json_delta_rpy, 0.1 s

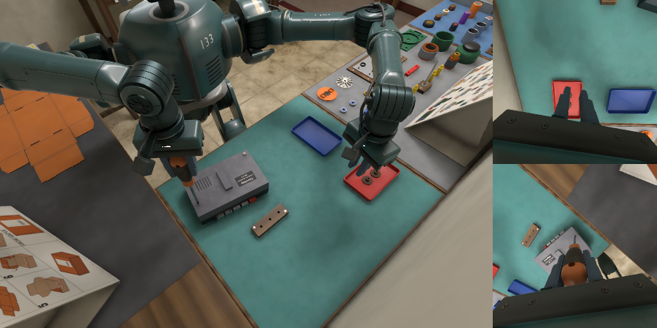R 414 -100 213, 1 0 -100, -37 -93 0, 31. L 512 285 111, 0 0 -100, -100 -9 0, 18. Base. Camera 756 -77 676, -53 18 -83, 39 92 -5

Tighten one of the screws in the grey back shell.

{"right": {"position": {"x": 0.8, "y": 0.5, "z": -0.1}, "rotation": {"roll": -0.2, "pitch": 0.0, "yaw": -11.9}, "grip": 0.00}}
